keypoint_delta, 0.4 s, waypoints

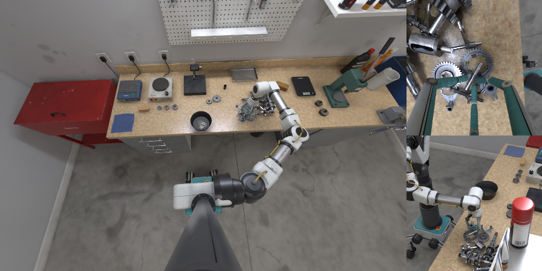R 350 989 576, -3 100 -4, -64 -5 -76, 18, tips 0 -24 199, 9 5 199, -10 5 200. Camera 1015, -1 93 36, 100 1 0

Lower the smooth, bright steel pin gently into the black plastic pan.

R500507500497500496503500503t500501500i499500500m501499500
